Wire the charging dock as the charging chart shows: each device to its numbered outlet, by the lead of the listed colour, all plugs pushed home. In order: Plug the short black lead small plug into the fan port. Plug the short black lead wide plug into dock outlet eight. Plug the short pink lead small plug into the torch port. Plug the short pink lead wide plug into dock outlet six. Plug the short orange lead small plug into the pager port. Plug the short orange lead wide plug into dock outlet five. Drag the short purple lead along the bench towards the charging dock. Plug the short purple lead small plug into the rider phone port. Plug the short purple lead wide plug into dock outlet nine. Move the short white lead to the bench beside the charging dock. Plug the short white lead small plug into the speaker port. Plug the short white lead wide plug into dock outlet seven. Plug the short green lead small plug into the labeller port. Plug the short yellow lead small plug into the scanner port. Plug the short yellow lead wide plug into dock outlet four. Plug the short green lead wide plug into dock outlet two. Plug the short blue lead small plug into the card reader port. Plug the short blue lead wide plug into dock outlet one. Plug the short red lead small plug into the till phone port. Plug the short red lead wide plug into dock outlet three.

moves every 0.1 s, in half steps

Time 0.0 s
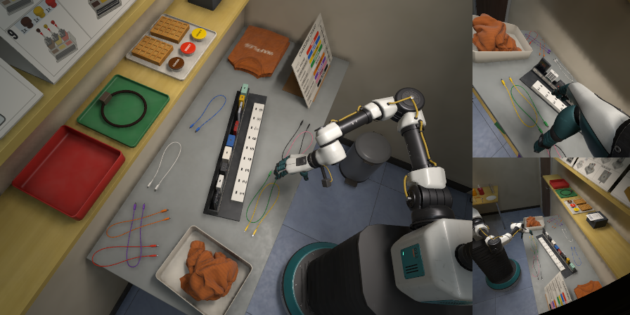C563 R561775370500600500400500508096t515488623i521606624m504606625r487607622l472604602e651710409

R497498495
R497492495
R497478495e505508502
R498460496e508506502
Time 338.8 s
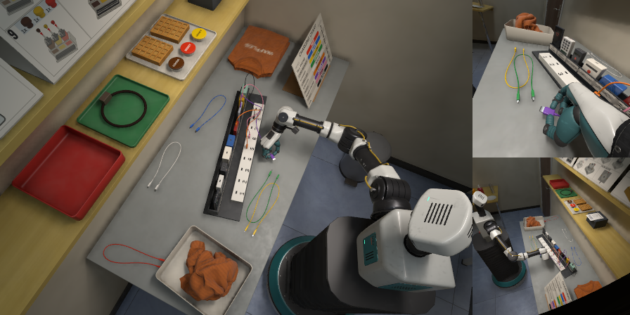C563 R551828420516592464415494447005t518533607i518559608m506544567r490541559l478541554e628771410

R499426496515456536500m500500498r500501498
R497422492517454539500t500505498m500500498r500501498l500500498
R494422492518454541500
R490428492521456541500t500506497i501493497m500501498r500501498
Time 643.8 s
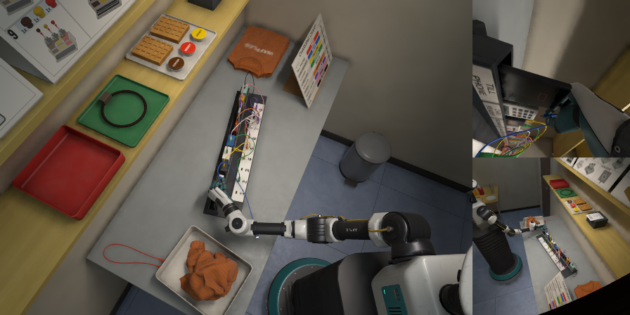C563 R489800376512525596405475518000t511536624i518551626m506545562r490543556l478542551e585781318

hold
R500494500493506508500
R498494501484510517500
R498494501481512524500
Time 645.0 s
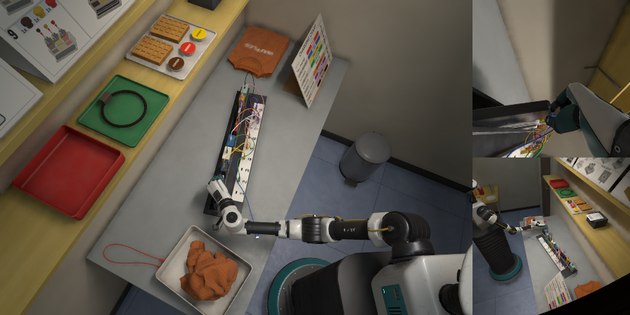C563 R488800378516554583421457543000t512536624i517552626m506545562r490543556l478542551e579778317

hold
hold
hold
hold
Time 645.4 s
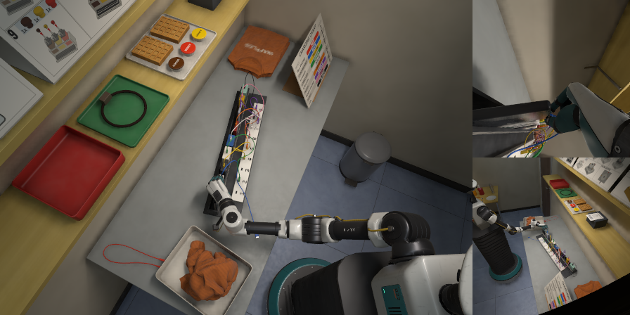C563 R488800378516554583421457543000t513537624i517553626m506545562r490543556l478542551e579778317

R505498497500488496500
R507500496499480489500
R508500498500484491500t504513495i502489496
R504500500
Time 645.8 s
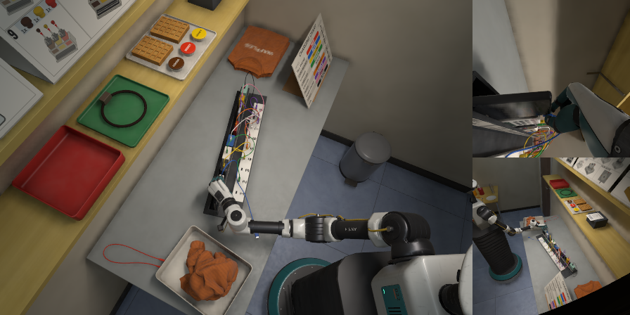C563 R489801377511553584415461536000t513537624i517553626m506545562r490543556l478542551e584780319

R503502501504498498500
R502502504510500497500t502511497
R502502499519500497500
R502506495529500494500
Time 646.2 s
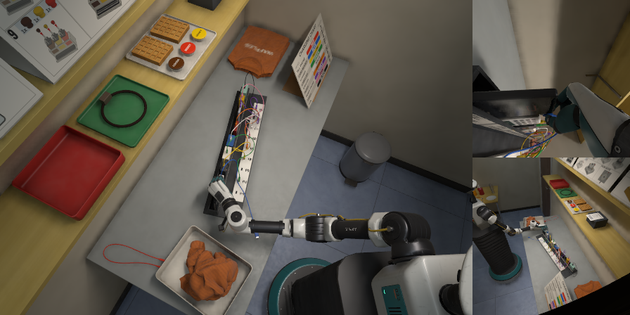C563 R489801378511548587414460533000t512538624i517554626m506545562r490543556l478542551e583780319

R502510490534500491500i501487496
R502512490532500492500t504513495i502485494
R501510493520500496500t505515495i503481493
Rt505517494i504479492
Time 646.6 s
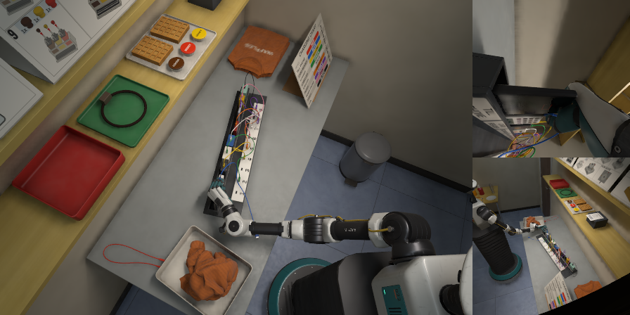C563 R489802377513529595412458524000t512539623i517555627m506545562r490543556l478542551e581779318

R502504499502500499500t505518493i503476490
Rt506520492i504475489
Rt507522491i505474489
hold
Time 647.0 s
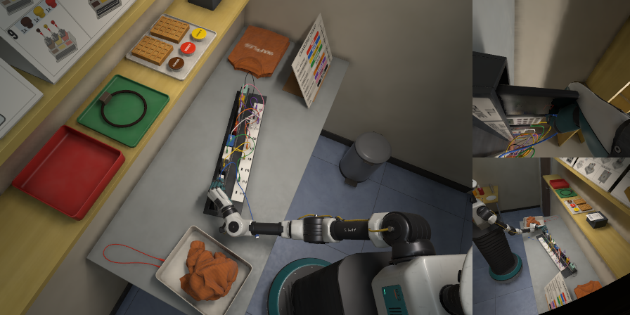C563 R489802377512527595412458523000t511539623i517554626m506545562r490543556l478542551e581779318

hold
hold
hold
R502502499502514499500t507520492i504478490
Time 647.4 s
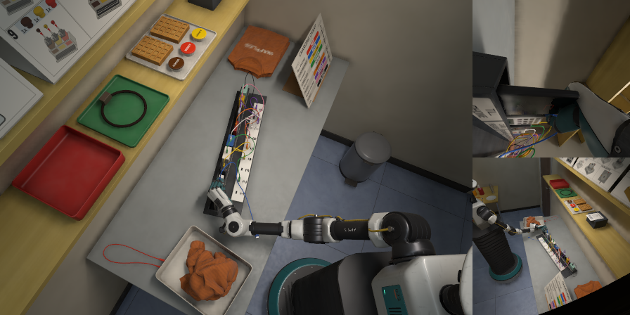C563 R488803377512528595412458523000t510539623i516553626m506545562r490543556l478542551e581779318

R500502500505526497500t507518493i503479492
R496502500507530496500t507517494i503480492
R489502501507528496500t505515495
R487504500508526498500t506514495
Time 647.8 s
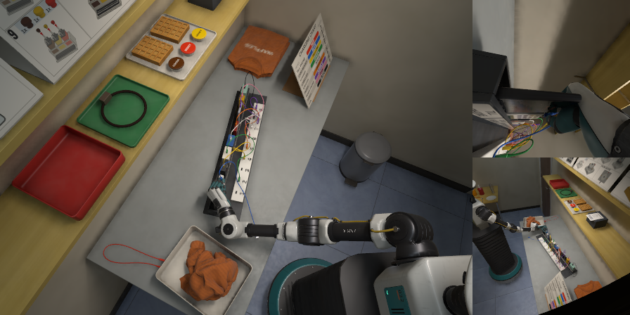C563 R490802377525525594416458534000t510539623i520551626m506545562r490543556l478542551e572773315

R487508500508522503500i500483493
R493510499507518505500
R503510496507516505500t508514496
R512508496510516502500i503486494
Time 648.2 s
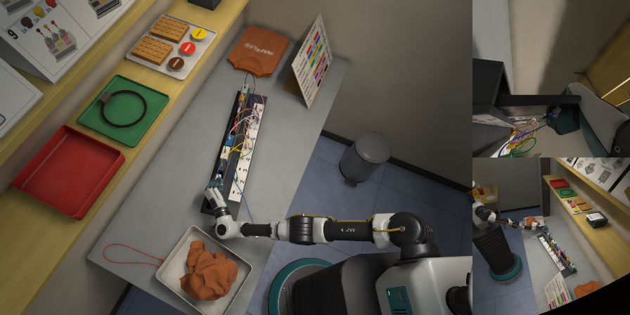C563 R487803377526528592420453537000t508535624i517549625m506545562r490543556l478542551e561763315

R486508503501500497500
hold
hold
hold
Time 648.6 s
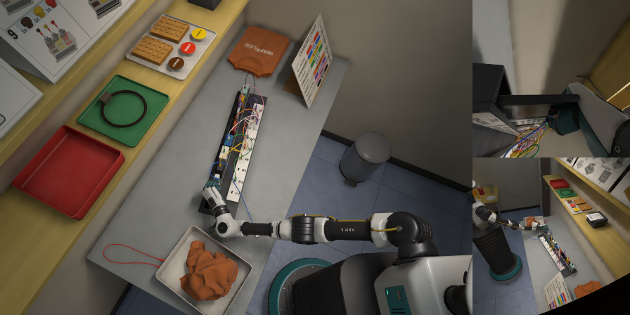C563 R484804378520532593418454533000t504535623i518543623m506546562r490543556l478542551e566768315

hold
R509490500
R508476498
R506464499
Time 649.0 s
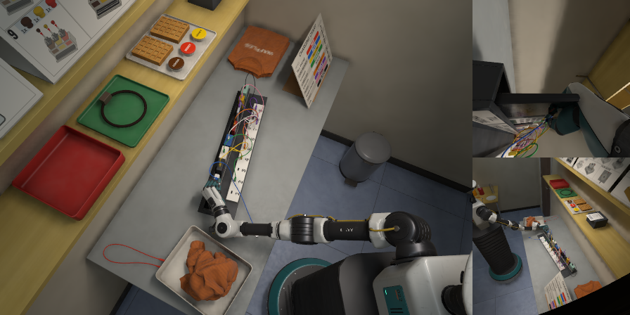C563 R484803378522530593418455535000t504535623i518542622m506545562r490543556l478542551e567769315

R505456497t512519495i501492496
R504462498
hold
Rt512512498i499499500
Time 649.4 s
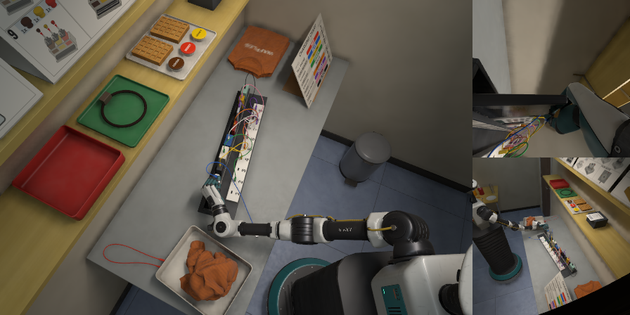C563 R485798378526528593419454536000t503540622i520540621m506545562r490543556l478542551e568770315

Rt512505500i498505502m500499501r500500501l501500501
Rt511500502i498510504m500499503r500499502l501499502
Rm500499504r500499503l501499503
Rt508500501i499507503r500499503
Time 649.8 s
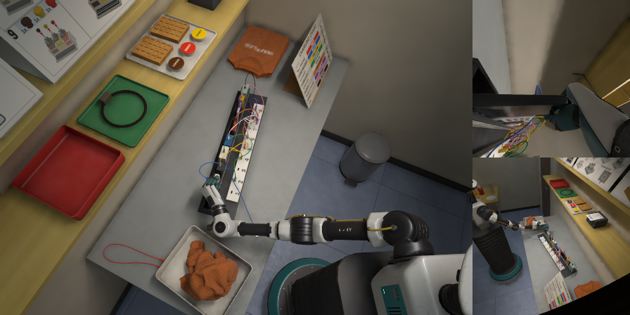C563 R485798378526528592419454537000t508546621i519538621m506544565r490542558l478541552e568769315

Rt508499501i499507503m500500503l500500502
Rt508500501m500500503r500499502l500500502
Ri499506502
R504496498t507501501i499505502
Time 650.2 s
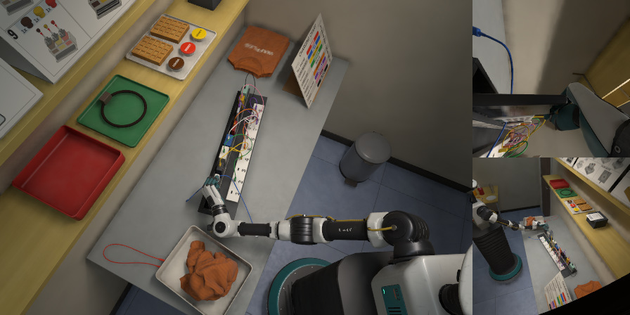C563 R485798378527528592419454537000t508547621i519539621m506544568r490541560l478540555e568769315

Rt507496502i498509503
Rt507495502i499511504m500500502r500500502l501499502
R504496498t506495502m500499503r500500503
Rt506496502m500499503r500499503l501499503
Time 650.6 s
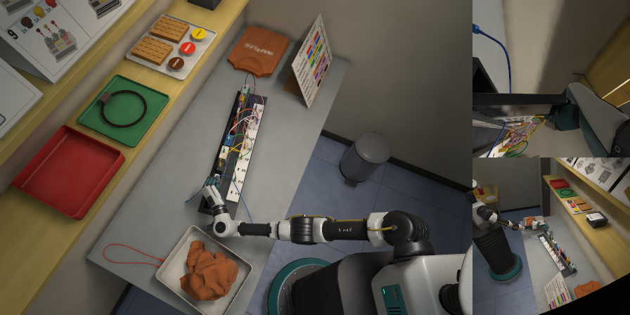C563 R485798378527528592419454537000t508546622i519539621m506544570r490541562l479540556e568769315

Rt506497502i499509504m500500502r500499502
Ri500509504l500500501
Rt506496502i500509504m500500501r500500501
Rt505495502i500510504m500500501l500500501
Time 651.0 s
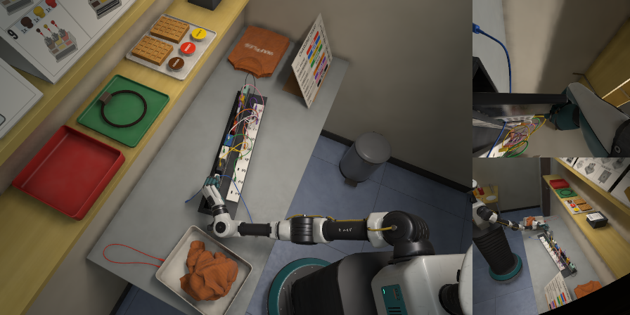C563 R485798378527528592419454537000t508546622i519541622m506544572r490540564l479539558e568770315

Rr500500501
Rm500500501
Ri500507503
hold
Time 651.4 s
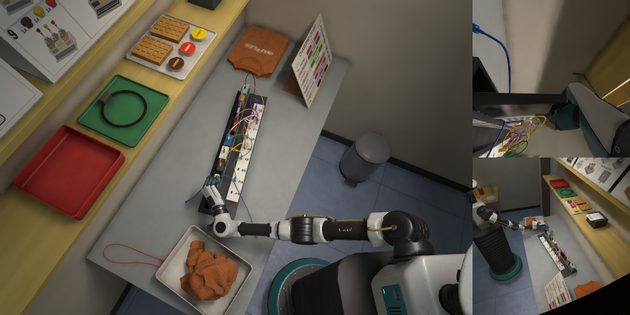C563 R485798378527528592419454537000t508546622i519544623m506543574r490540565l479539559e568770315

Rt504495501i501507502
hold
Rt503496501i501506502
Rt503498501i501506502m500500499l500500499
